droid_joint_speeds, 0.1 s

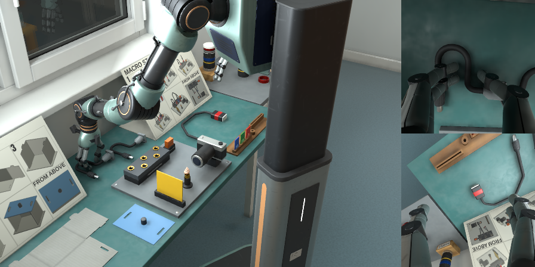R joints 13 -8 98 -8 -111 -91, 479 -196 939, 0 0 -100, 0 100 0, 126, tips 0 -75 146, 12 74 147, -12 74 147. L joints 15 18 54 18 -65 105, 479 415 737, 8 4 -100, 45 -90 0, 30, tips 0 24 145, 12 -23 146, -12 -22 146. Torso joints 841. Base. Camera -880 777 1744, 72 -43 -55, -52 -86 0

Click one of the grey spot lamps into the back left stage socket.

[0.00, 0.00, 0.00, 0.00, 0.00, 0.00, 0.00, 0.000, 0.000, 0.000, 0.000, 0.000, 0.000, 0.000, 0.000, 0.000, 0.00, 0.00, 0.00, 0.00, 0.00, 0.00, 0.81, 0.000, -0.020, 0.000, 0.000, 0.020, 0.000, 0.000, 0.024, -0.004, 0.000, 0.000, 0.000, 0.00]
